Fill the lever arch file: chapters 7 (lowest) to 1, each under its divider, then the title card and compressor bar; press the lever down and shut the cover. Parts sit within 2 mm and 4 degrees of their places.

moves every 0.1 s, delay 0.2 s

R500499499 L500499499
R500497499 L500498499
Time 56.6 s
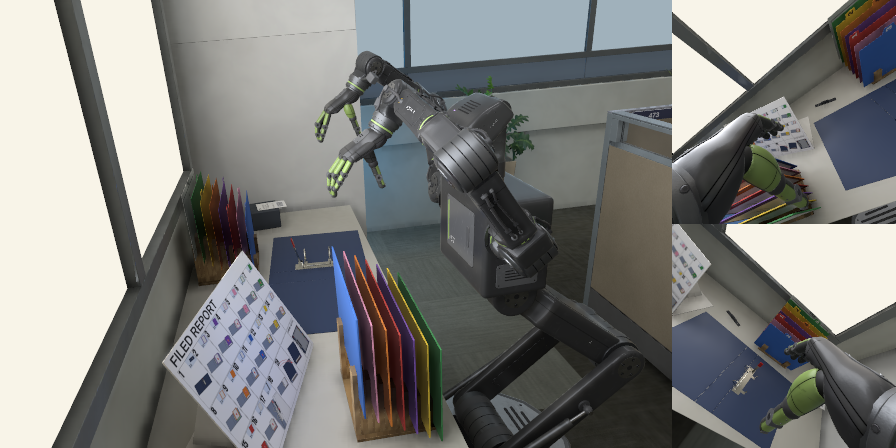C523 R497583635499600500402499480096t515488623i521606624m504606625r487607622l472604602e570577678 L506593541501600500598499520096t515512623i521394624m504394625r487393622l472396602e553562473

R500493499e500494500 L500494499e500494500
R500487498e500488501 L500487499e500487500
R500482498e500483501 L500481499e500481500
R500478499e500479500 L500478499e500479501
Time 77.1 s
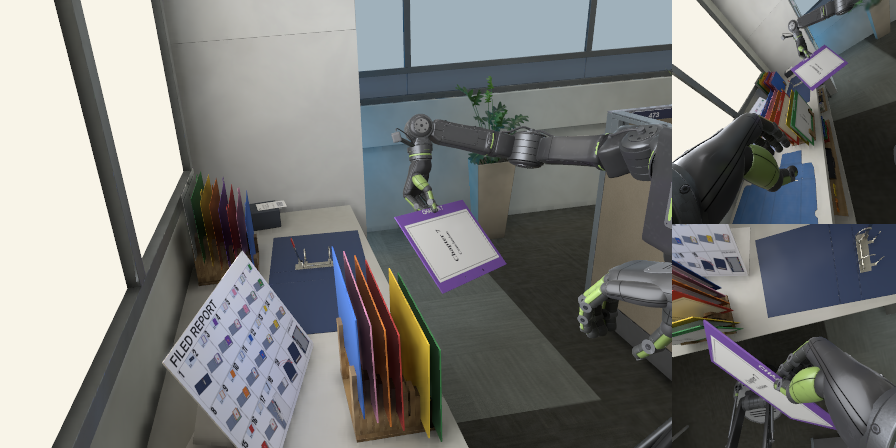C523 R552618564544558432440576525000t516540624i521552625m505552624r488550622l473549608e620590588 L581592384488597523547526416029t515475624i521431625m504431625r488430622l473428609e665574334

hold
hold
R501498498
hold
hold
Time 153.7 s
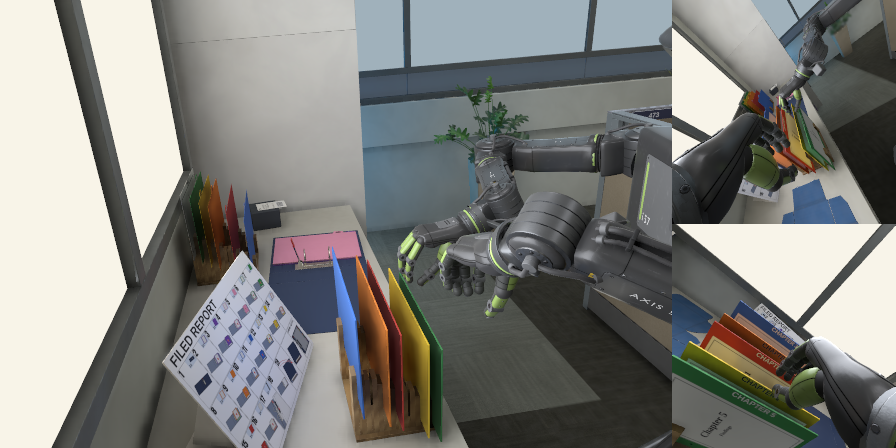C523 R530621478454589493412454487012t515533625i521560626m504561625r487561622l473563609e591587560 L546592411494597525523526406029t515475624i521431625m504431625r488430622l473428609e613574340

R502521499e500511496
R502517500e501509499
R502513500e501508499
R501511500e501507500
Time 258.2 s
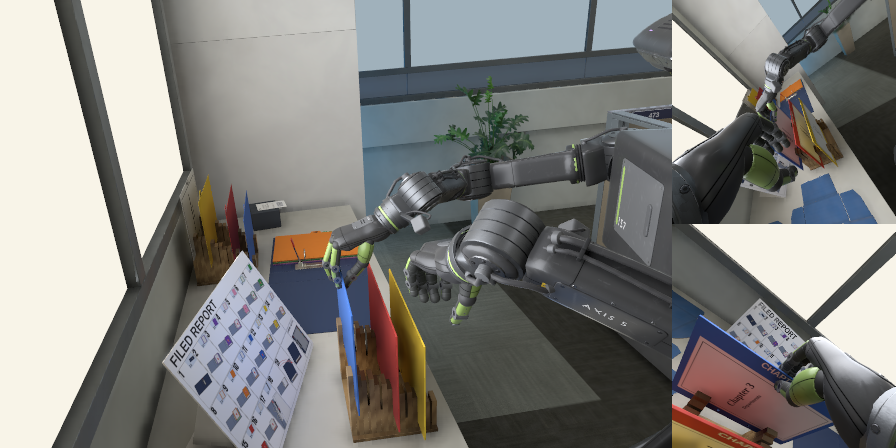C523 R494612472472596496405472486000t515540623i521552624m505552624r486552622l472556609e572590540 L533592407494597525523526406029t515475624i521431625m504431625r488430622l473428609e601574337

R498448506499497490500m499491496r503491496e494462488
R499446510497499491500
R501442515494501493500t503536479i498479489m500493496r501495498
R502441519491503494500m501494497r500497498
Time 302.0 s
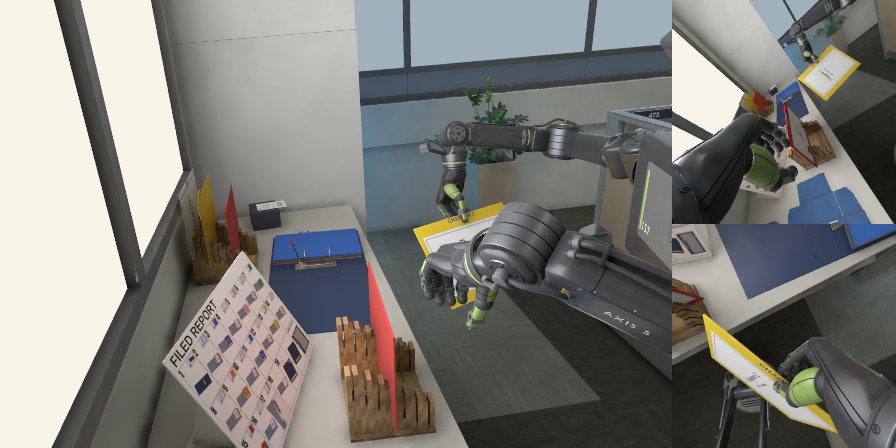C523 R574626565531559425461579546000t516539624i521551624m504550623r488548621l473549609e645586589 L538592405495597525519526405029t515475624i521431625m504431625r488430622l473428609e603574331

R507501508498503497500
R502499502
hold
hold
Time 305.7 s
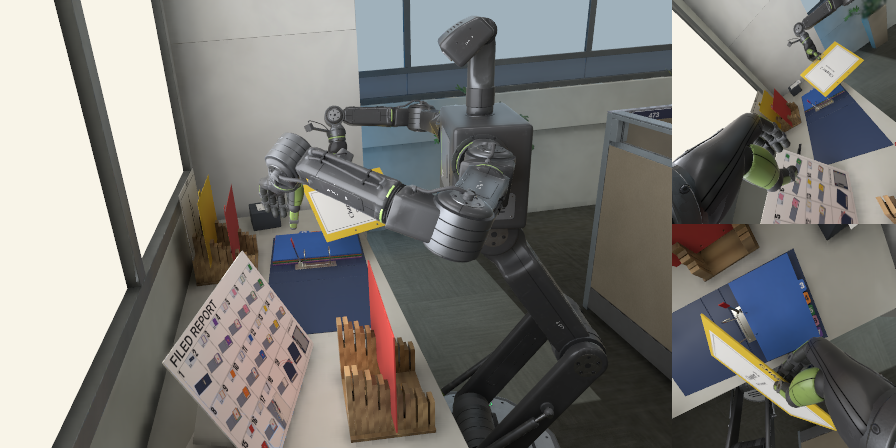C523 R492627670536556425462582542000t516539624i521551624m505550623r488548621l473549609e558585700 L467592504493597525527526407029t515475624i521431625m504431625r488430622l473428609e536574439

B533462504
B530466504
B526470503
B522475503
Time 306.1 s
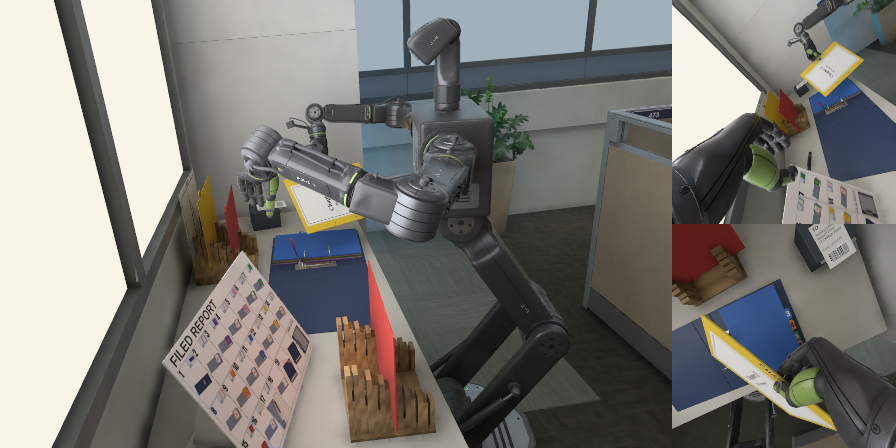C523 R474627689538556426461582542000t516539624i521551624m505550623r488548621l473549609e543585717 L452592523493597525529526408029t515475624i521431625m504431625r488430622l473428609e524574456

B518479503
B514484502
B510489501
B505494501
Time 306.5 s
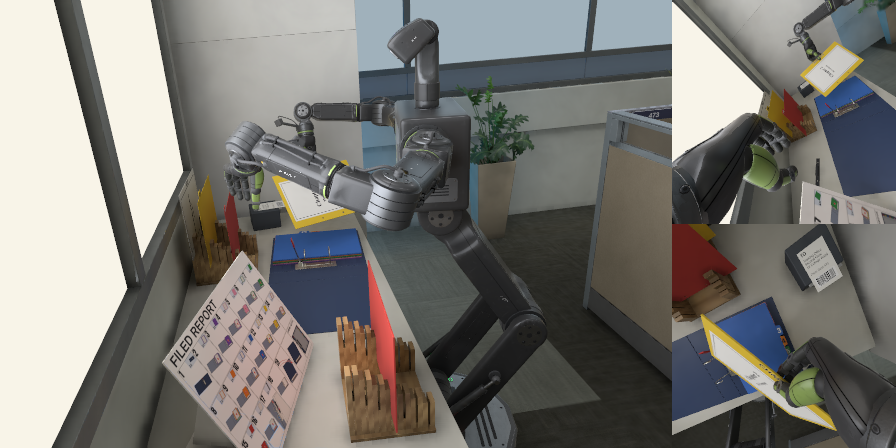C523 R466627697538556426461582542000t516539624i521551624m505550623r488548621l473549609e534585727 L446592531493597525529526408029t515475624i521431625m504431625r488430622l473428609e518574466

hold
hold
hold
hold
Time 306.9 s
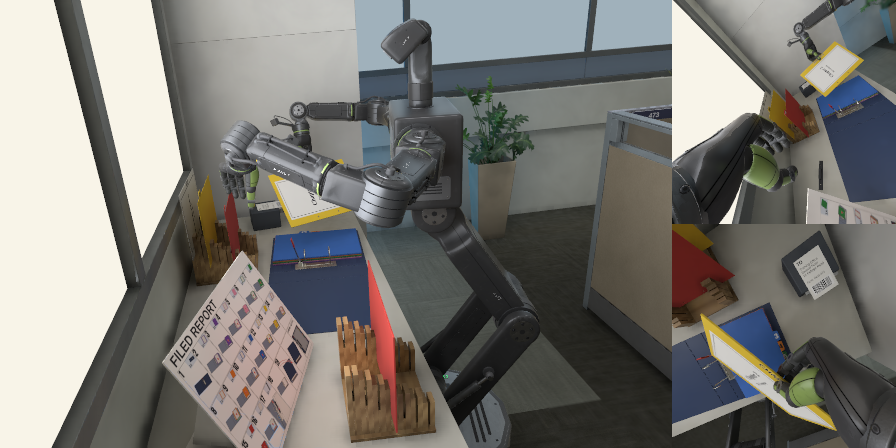C523 R465626699538556426460582542000t516539624i521551624m505550623r488548621l473549609e533585728 L444592533493597525530526408029t515475624i521431625m504431625r488430622l473428609e517574467

hold
hold
hold
hold
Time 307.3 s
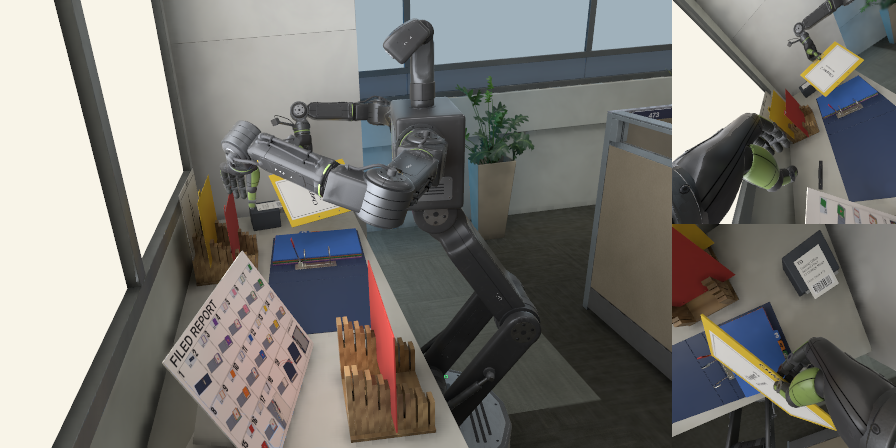C523 R464627699538556426461582542000t516539624i521551624m505550623r488548621l473549609e532585728 L444592533493597525530526408029t515475624i521431625m504431625r488430622l473428609e516574467

hold
Rt501536480r500499499l500501500
R501500500
R501503499498501499500
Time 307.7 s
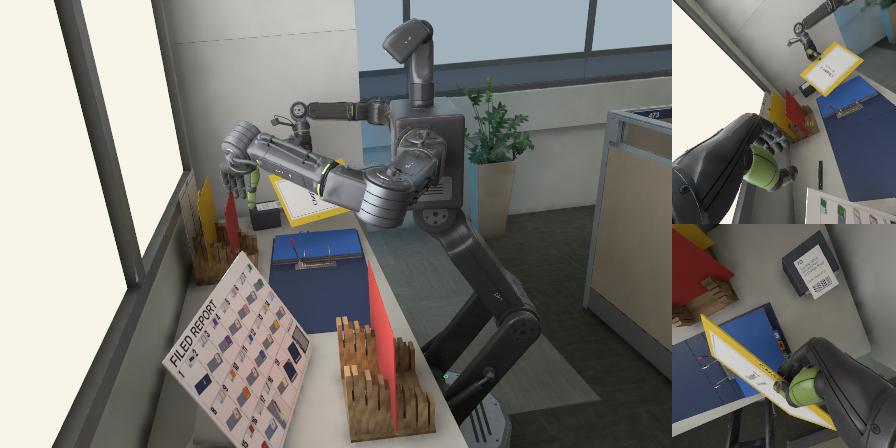C523 R465626699538556426460582542000t516539624i521551624m505550623r488548621l473549609e532585728 L444592533493597525530526408029t515475624i521431625m504431625r488430622l473428609e516574467

R501508498495503498500
R502514498493505497500
R503519498491507497500
R503524497489509496500
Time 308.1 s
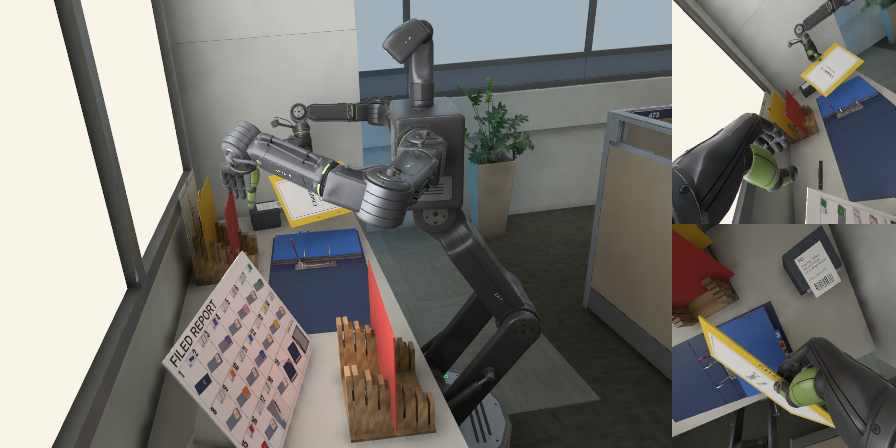C523 R464630698536550422464585538000t515539624i521551624m505550623r487549621l473550609e533586728 L444592533493597525530526408029t515475624i521431625m504431625r488430622l473428609e516574467

R503529496487510495500
R503534495485511494500
R504537494484512493500
R504537494484512493500
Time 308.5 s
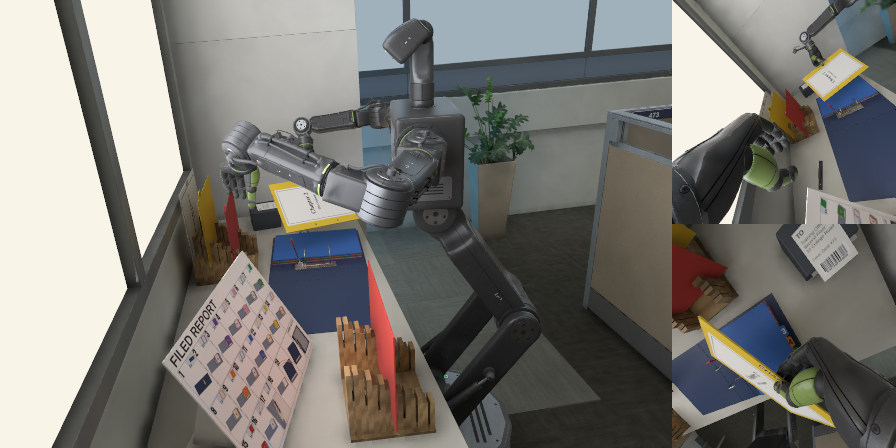C523 R465642696527532409475594525000t515539624i521551624m505550623r487549621l473550609e533590728 L444592533493597525530526408029t515475624i521431625m504431625r488430622l473428609e516574467

R504535494485512494500
R504532495486511495500
R504528495488510495500
R503522495490508496500
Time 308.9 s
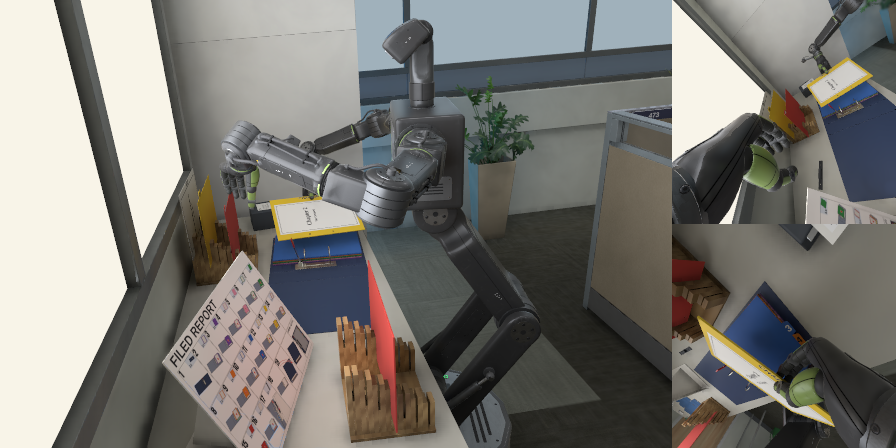C523 R465655694514510402485599508000t515539624i521551624m505550623r487549621l473550609e532599725 L444592533493597525530526408029t515475624i521431625m504431625r488430622l473428609e516574467

R503517496492506497500
R502511497494504498500
R502506498
R501501499499501500500
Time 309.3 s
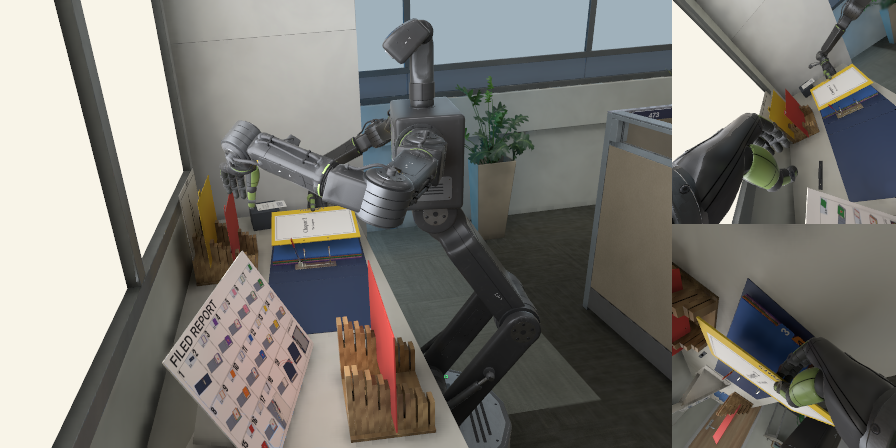C523 R465665692503495400491599494000t515539624i521551624m505550623r487549621l473550609e531605723 L444592533493597525530526408029t515475624i521431625m504431625r488430622l473428609e516574467

hold
hold
Rt501536480m500496499l500499500
hold
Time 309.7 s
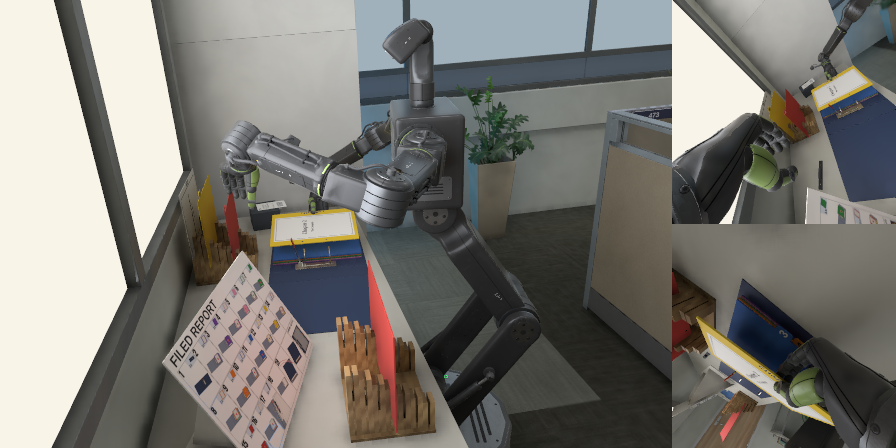C523 R465665692502494400491599494000t515539624i521551624m505550623r487549621l473550609e531606723 L444592533493597525530526408029t515475624i521431625m504431625r488430622l473428609e516574467

hold
hold
hold
R501500499
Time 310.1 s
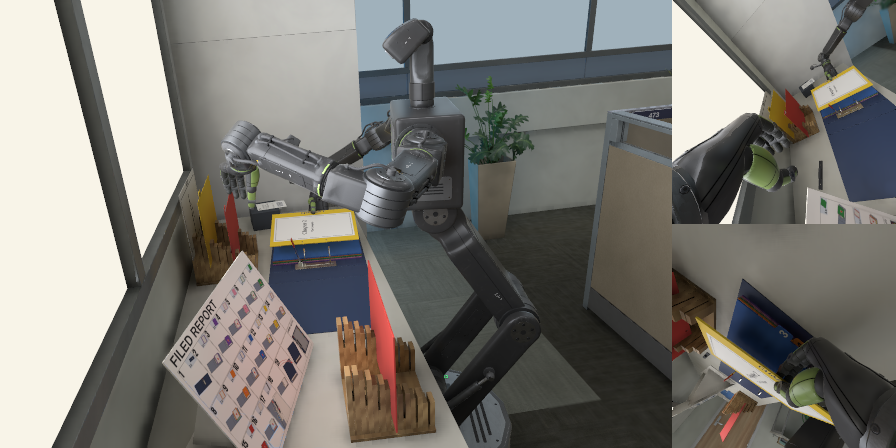C523 R465665692502494400491599494000t515539624i521551624m504551624r487549621l473549609e531606723 L444592533493597525530526408029t515475624i521431625m504431625r488430622l473428609e516574467

R502501497499499500500
R502502495m500495497l500501500
R502503494
R502504494500500500500
R502504494
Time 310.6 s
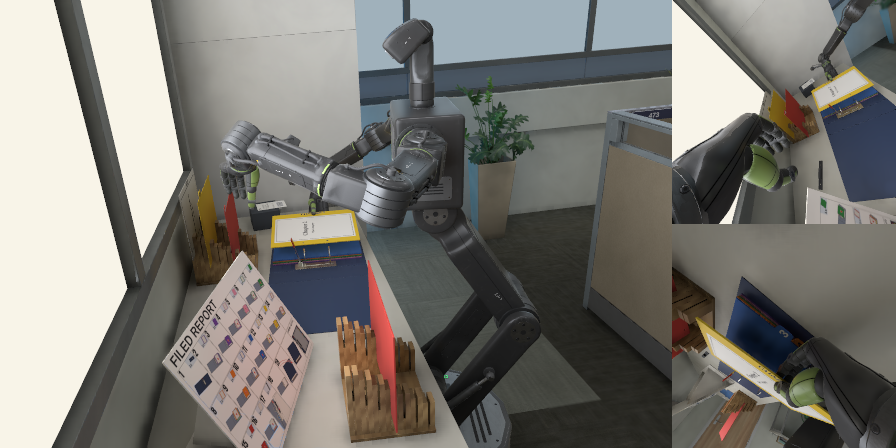C523 R466667691503493400491599493000t515539624i521551624m504550623r487549621l473550609e531607722 L444592533493597525530526408029t515475624i521431625m504431625r488430622l473428609e516574467

R502503495500499500500
R502502497
R501504499e497500498
R501507501
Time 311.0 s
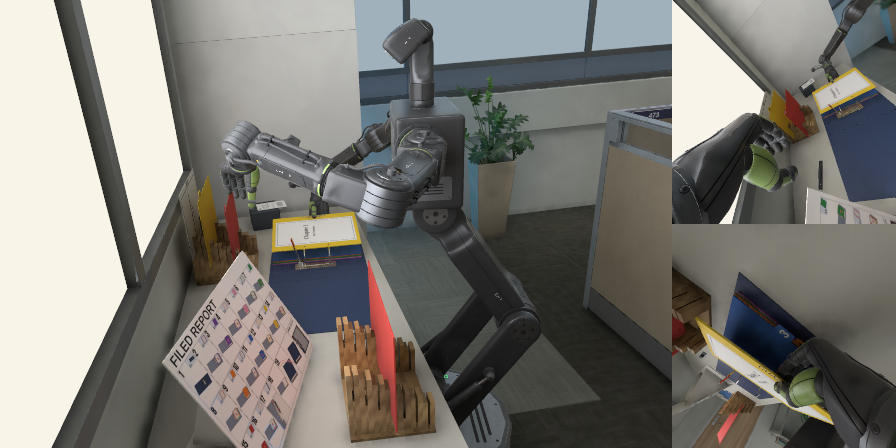C523 R466669689504494400491599494000t515539624i521551624m504550623r487549621l473550609e531608722 L444592533493597525530526408029t515475624i521431625m504431625r488430622l473428609e516574467

R500508501
R501508500501500500500
R501504500505500501500
R501500500510500501500
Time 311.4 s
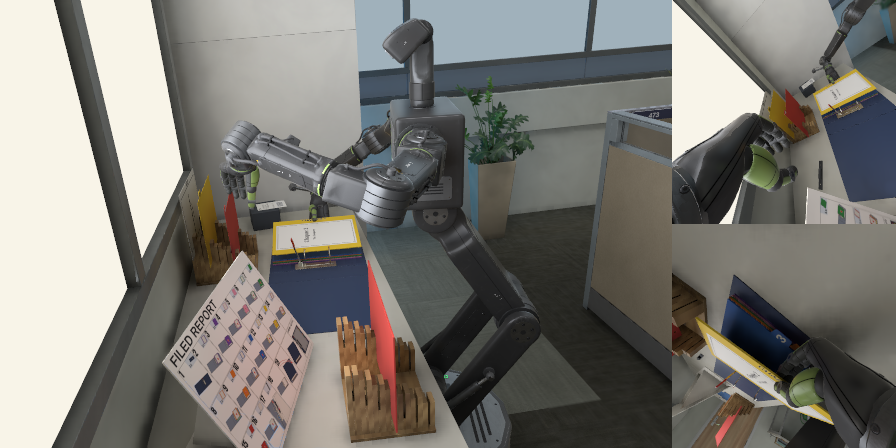C523 R466673689504495400491599494000t515539624i521551624m504550623r487549621l473550609e529609721 L444592533493597525530526408029t515475624i521431625m504431625r488430622l473428609e516574467

R501499501516500501500
R500499501519500501500
R500500501520500501500
R501501500520500501500
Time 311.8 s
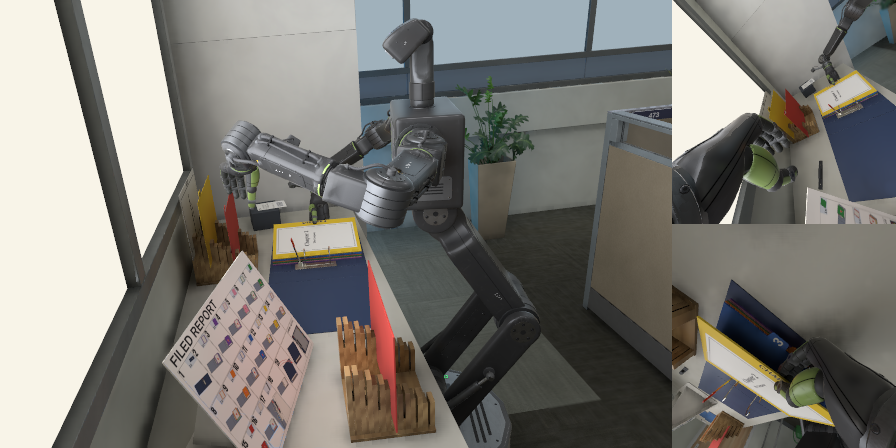C523 R466674689504516401490598515000t515539624i521551624m504551623r487550622l473550609e532603724 L444592533493597525530526408029t515475624i521431625m504431625r488430622l473428609e516574467

R501501500521500501500i498479488l501499500
R501502499520500501500
R501502499517500501500
R501501499514500501500
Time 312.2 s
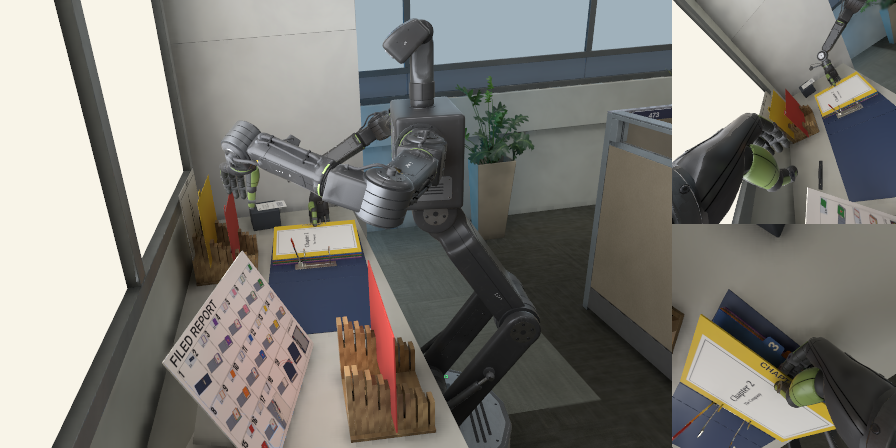C523 R466676689503547412489588547000t514539623i521551624m504551624r487551622l472553610e535596727 L444592533493597525530526408029t515475624i521431625m504431625r488430622l473428609e516574467

R500501499
R501500499503500500500t502534481r501495498l503494497
hold
hold
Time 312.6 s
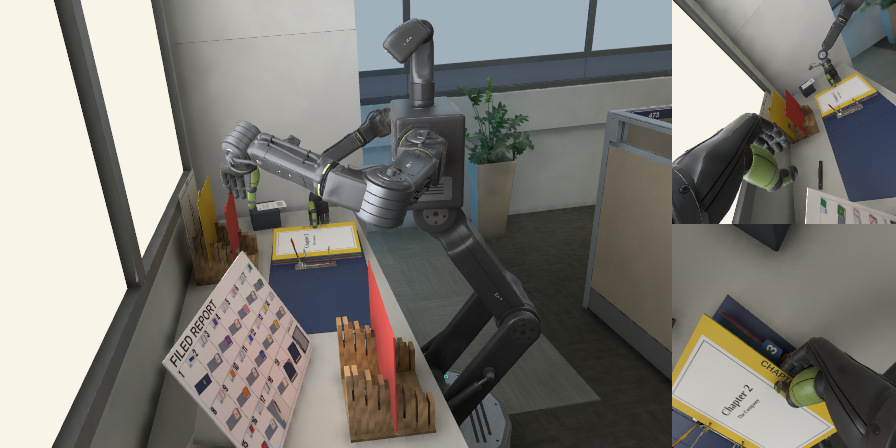C523 R466677689502555416488583554000t515539623i521552625m504552624r487551622l472554611e535595727 L444592533493597525530526408029t515475624i521431625m504431625r488430622l473428609e516574467

R502500500501501499500
R503500500t500526488i498483492m501495498r501496499l502495498
R503499500501501499500t500509497i500494498m500498499r500499500l501498500
Rt500499500i499501500m500501500r500501500l500501500
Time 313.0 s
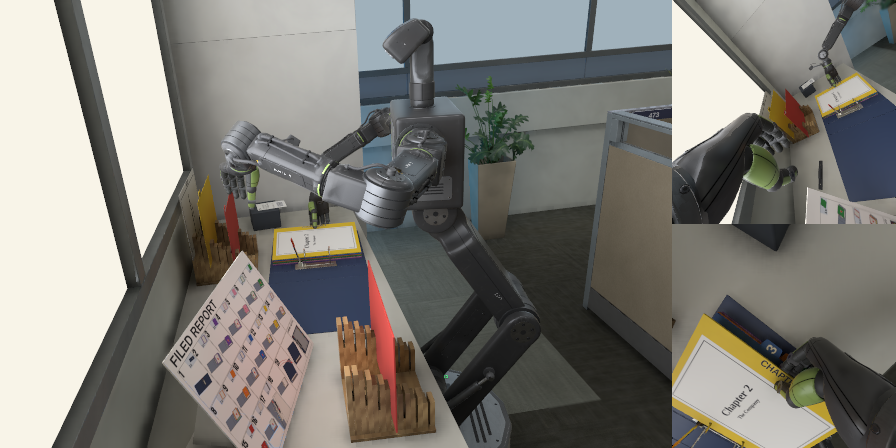C523 R466677689501555416489583554000t515539623i523552625m504552624r487551623l473554610e536595727 L444592533493597525530526408029t515475624i521431625m504431625r488430622l473428609e516574467

Rt499497500i498503500m500503500r500504500l500502500
Rt500496500i499505500m500505500r500505500l500504500
Rr500504499
Rl500503500
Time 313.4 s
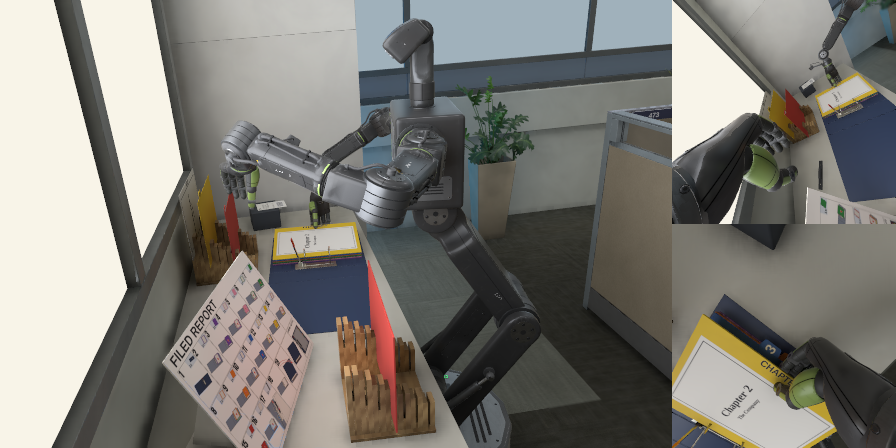C523 R466677689501555417490583555004t515536624i521555625m504554624r487554623l473557610e536594727 L444592533493597525530526408029t515475624i521431625m504431625r488430622l473428609e516574467

Rm499504501
R500499504501500500500m499505501
R500494520503500500500
R499486534505500500500m500505501
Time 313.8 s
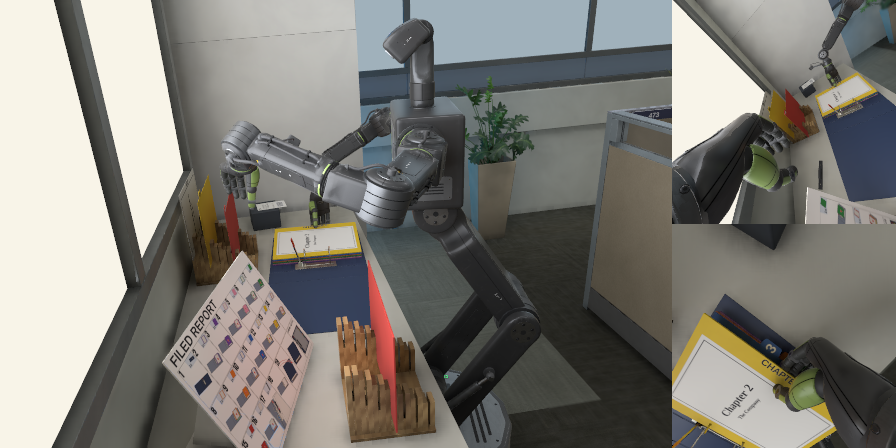C523 R466677691501556417490582556008t515534624i521558625m503557624r487557622l473560610e536594727 L444592533493597525530526408029t515475624i521431625m504431625r488430622l473428609e516574467

R497476526505499501500m500501500
R494470507505497503500r500506500l500505499
R486464491506493505500i500501500m501500500r501505500l500504499
R477461482507489507500i500502500m501500501l500502499
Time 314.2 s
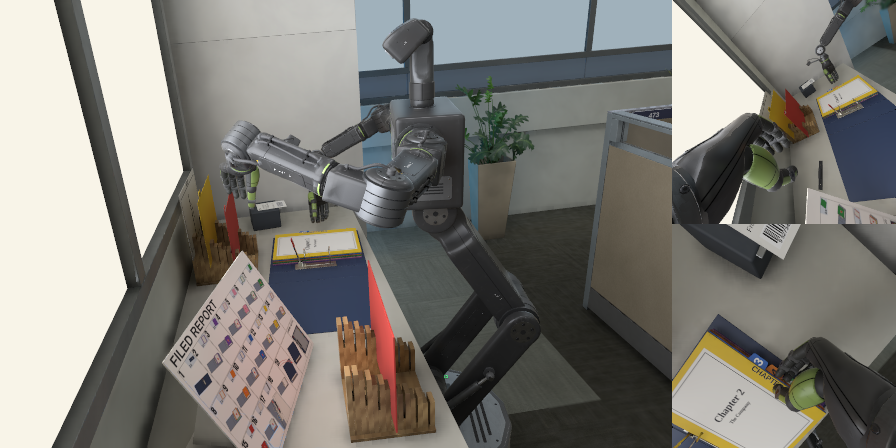C523 R465669700502562422487578561010t515534624i521558625m503559624r487558622l473561610e538590729 L444592533493597525530526408029t515475624i521431625m504431625r488430622l473428609e516574467

R468462473508485510500t500500501m501501501r501500500
R461465467509482512500
R458467464510481513500e464507489
R458467463510480513500
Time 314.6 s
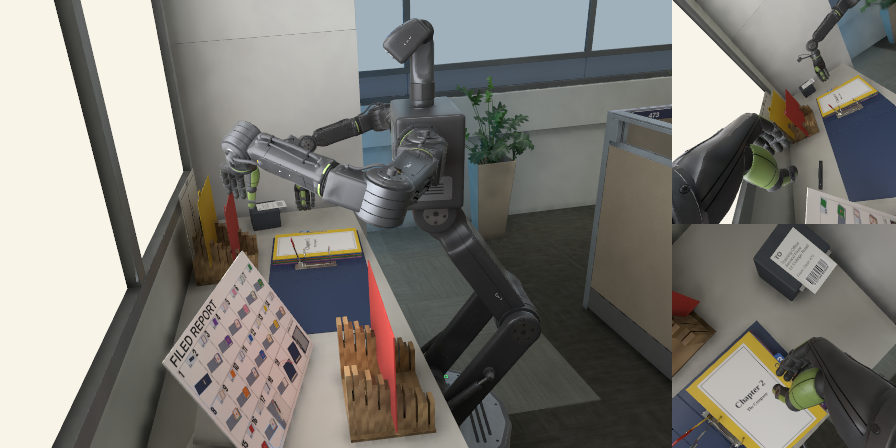C523 R449652688509573433460565565011t515534624i521560625m504560625r488561622l473563609e531591727 L444592533493597525530526408029t515475624i521431625m504431625r488430622l473428609e516574467

R459467464511480514500
R461468465511481514500
R462469465511482514500
R463469466511482515500
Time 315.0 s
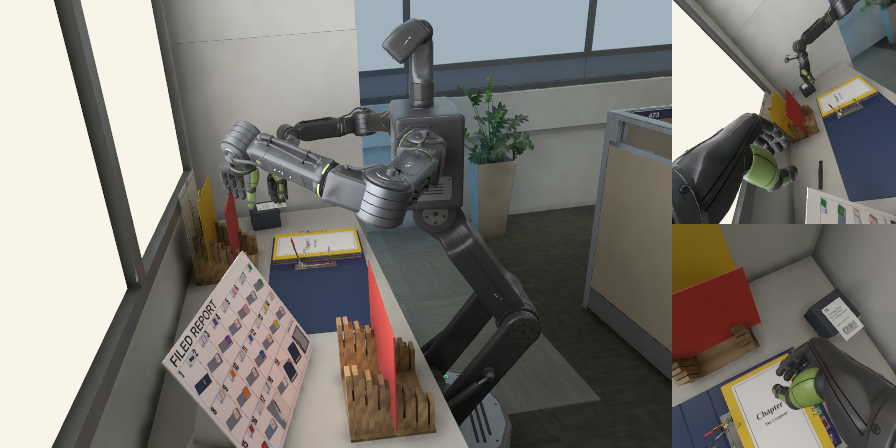C523 R432638674511586449431543558011t515534625i521560625m504560625r488561622l473563609e514593720 L444592533493597525530526408029t515475624i521431625m504431625r488430622l473428609e516574467

R464469466512482515500
R465469467512482515500
R464470467512482515500
R464470467512482515500e472490475
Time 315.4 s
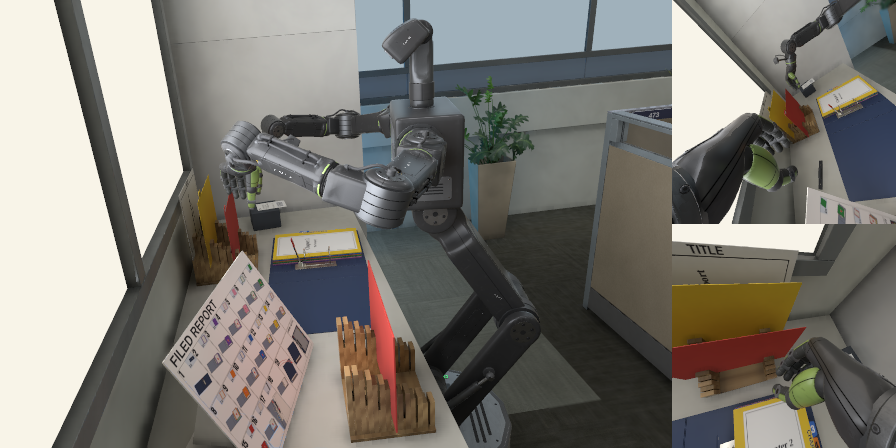C523 R415626660502595468411516542011t515534625i521560625m504560625r488561622l473563609e499592711 L444592533493597525530526408029t515475624i521431625m504431625r488430622l473428609e516574467

R465473469512482515500e474487475
R466475472512482515500
R467478476511482515500
R468482480511482515500
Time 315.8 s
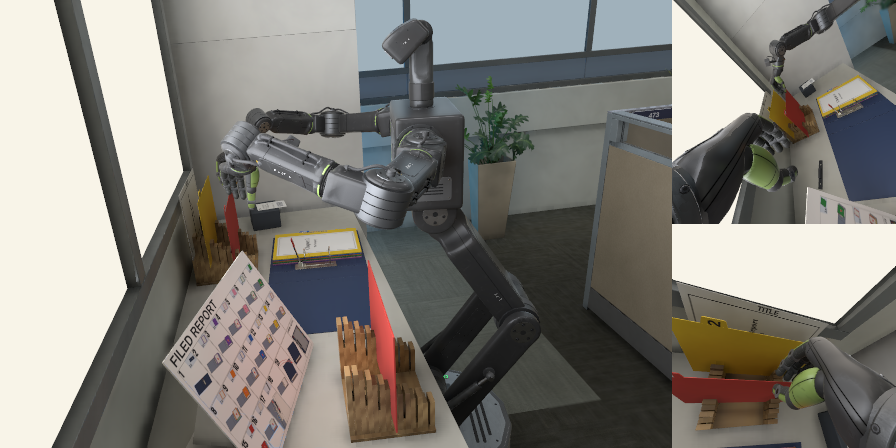C523 R400616649490598484402494520011t515534625i521560625m504560625r488561622l473563609e488587700 L444592532493597525530526408029t515475624i521431625m504431625r488430622l473428609e516574467

R471486485510484513500
R476489488508486511500
R483492492506490508500
R489495496504494506500
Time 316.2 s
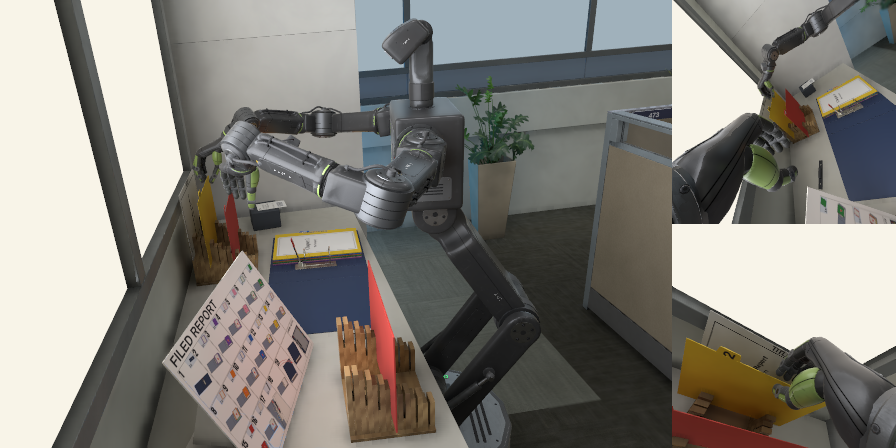C523 R386609641474596495404473491011t515534625i521560625m504560625r488561622l473563609e482585692 L444592532493597525530526408029t515475624i521431625m504431625r488430622l473428609e516574467

hold
R500499501500499501500
hold
hold
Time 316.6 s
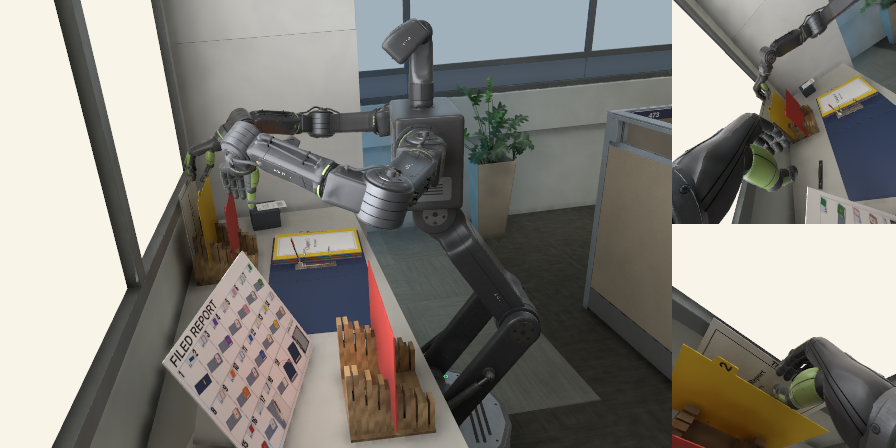C523 R383608640470595497405470487011t515534625i521560625m504560625r488561622l473563609e481585691 L444592532493597525530526408029t515475624i521431625m504431625r488430622l473428609e517574467

hold
hold
hold
R502499503
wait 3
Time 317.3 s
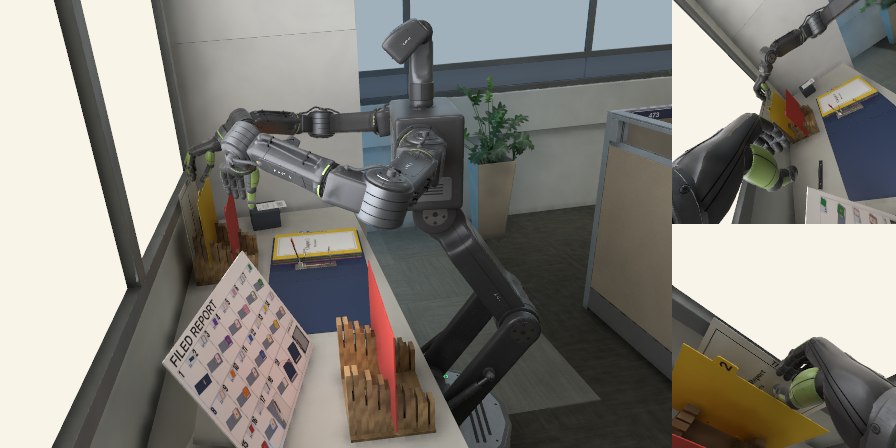C523 R383608641470595497405470487011t515534625i521560625m504560625r488561622l473563609e481585691 L444592532493597525530526408029t515475624i521431625m504431625r488430622l473428609e517574467

R504506502499500501500
R506512502499501501500
R505514502
R502512501
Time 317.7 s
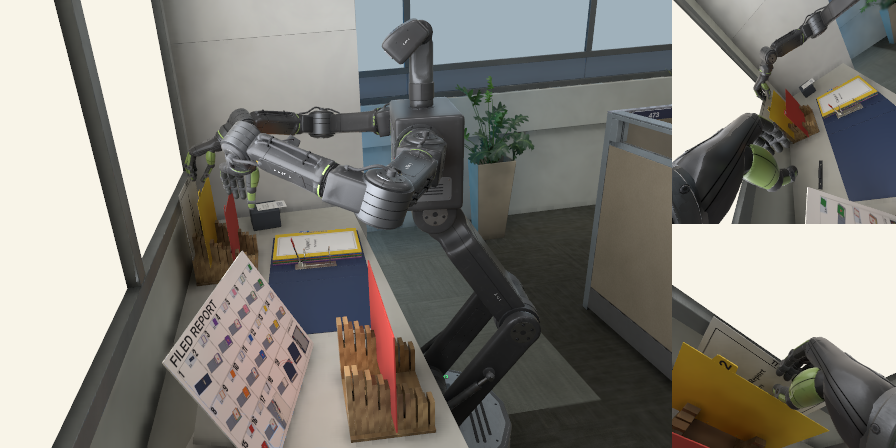C523 R384610641470595496406470487011t515534625i521560625m504560625r488561622l473563609e482587692 L444592532493597525530526408029t515475624i521431625m504431625r488430622l473428609e517574467

R501512501
R501512501
R501512501
R501510501t500501500i500496500m500495500r500494500l500495500e501503500
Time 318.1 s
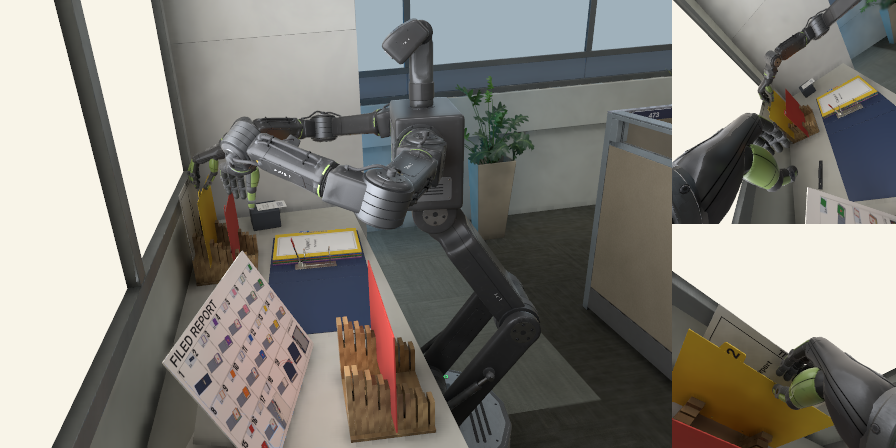C523 R385616641470595496406469488012t515533625i521560625m504560625r488561622l473563609e483590692 L444592532493597525530526408029t515475624i521431625m504431625r488430622l473428609e516574467

R501505500
R501501501i500495500m500495500r500494500l500495500
Ri500495500m500495500r500494500l500495500
Ri500495500m500495500l500495500
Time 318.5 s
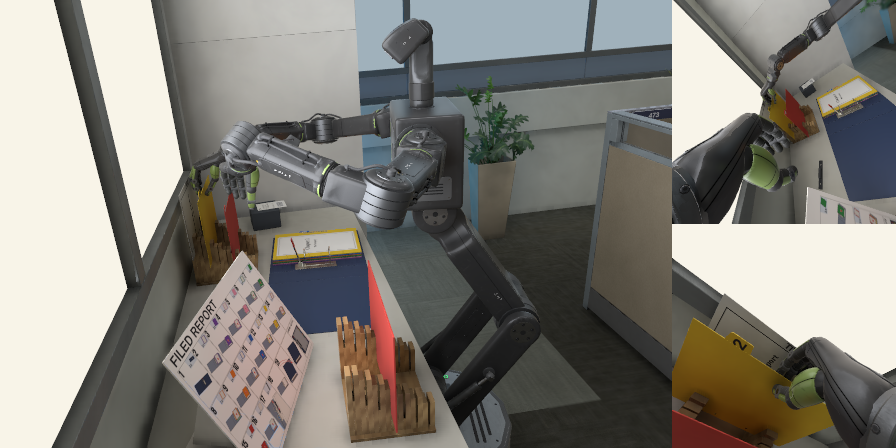C523 R384620641470595496406469488007t515533625i521556625m504556625r488555622l473558609e483591692 L444592533493597525530526408029t515475624i521431625m504431625r488430622l473428609e516574467

Rt500503499i500498500m500499500r500496499l500494500
Rt501513496i499496498m500499498
Rt503526490i499490495m500496497
Rt505538481i499484491m501492495r500499500l501498499
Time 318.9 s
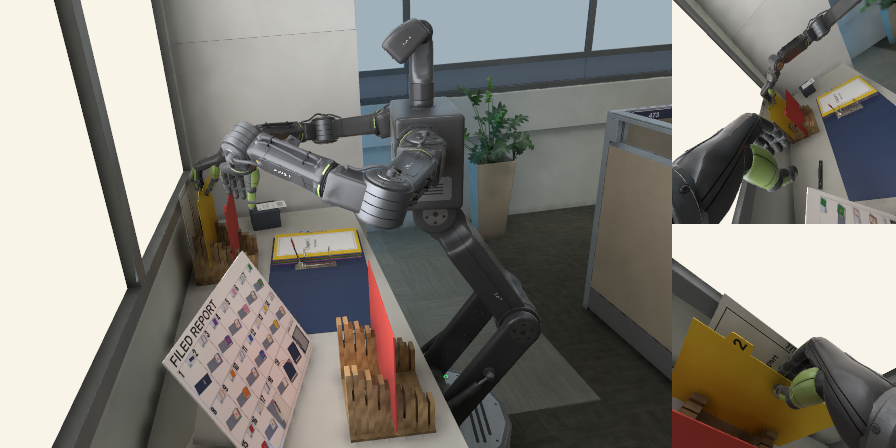C523 R384620641470595496406470488003t515534625i521552625m504552625r488550622l472553609e483591693 L444592532493597525530526408029t515475624i521431625m504431625r488430622l473428609e516574467

Rt505538479i499484492m501492496r501495498l501497499
Rt505537479i499483491m501492496r501494497
Ri501482491r501493497
Rl501496498
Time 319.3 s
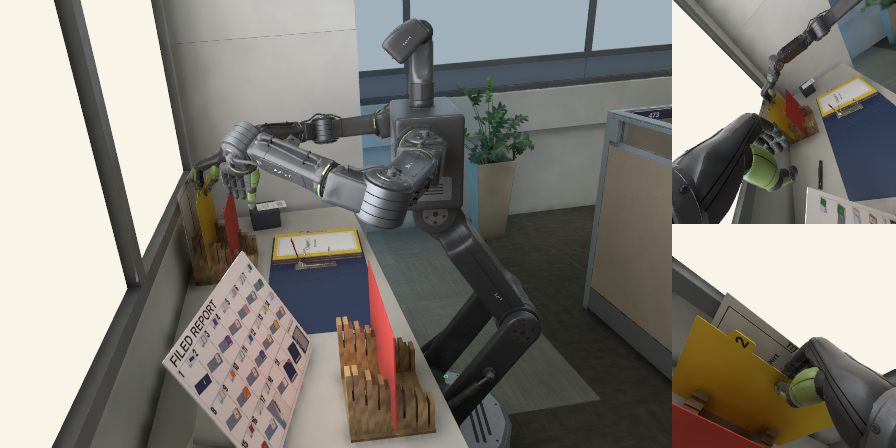C523 R385620641470595497405470487000t515539623i519550624m505550624r488551622l472553610e483591693 L444592532493597525530526408029t515475624i521431625m504431625r488430622l473428609e516574467

R501495501t505536480
R501490501499500500500
R500481501500499498500
R500472501501499496500
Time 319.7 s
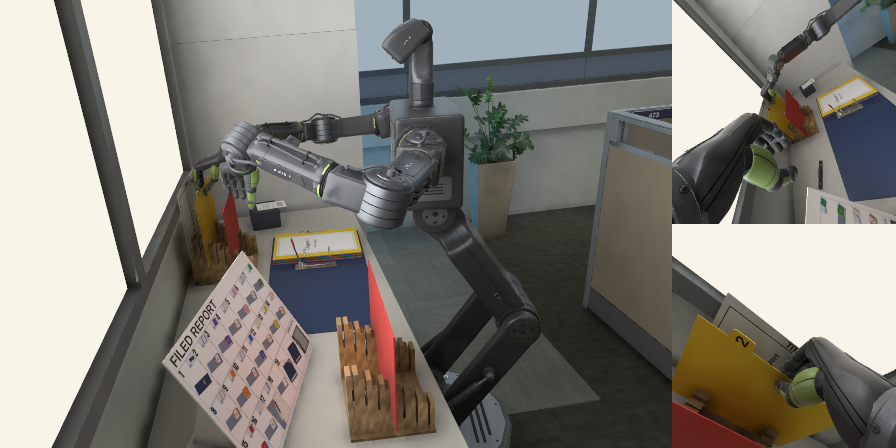C523 R385619641470595496406470487000t515539623i520550624m506550624r487550622l472553609e483590693 L444592533493597525530526408029t515475624i521431625m504431625r488430622l473428609e517574467

R501462501502497493500
R501453501502496490500
R503446503501498490500
R506442504500500491500i500480489m499492495l500500501e491460481
